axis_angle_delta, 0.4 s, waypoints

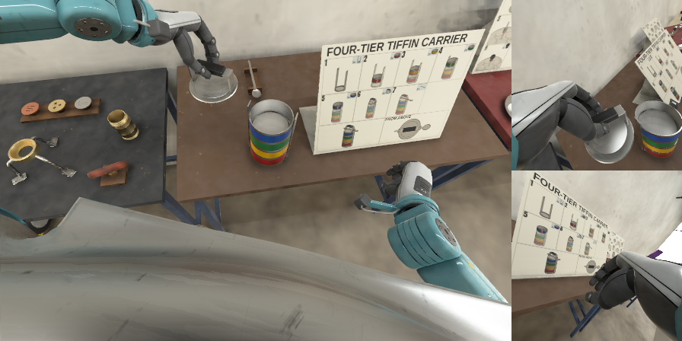R 386 -240 132, 41 3 -91, 82 -45 35, 13, tips 15 33 124, 21 61 125, 5 60 125. L 475 203 288, 5 -37 -93, -99 9 -9, 19, tips 16 -28 124, 22 -62 126, 5 -63 125. Base. Camera 104 15 618, 43 10 -90, 23 -97 0

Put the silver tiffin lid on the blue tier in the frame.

right position: 0.0 0.0 0.0; gripper: 1.3; thumb: 0.0 0.0 0.0; index: 0.0 0.0 0.0; middle: 0.0 -0.1 0.0
left position: -1.7 -11.0 -0.7; rotation: -0.10 0.74 0.66 0.7; gripper: 0.4; thumb: 0.2 -1.3 -0.3; index: -0.1 0.9 -0.3; middle: 0.0 0.3 -0.1
base: 0.0 0.0 0.0
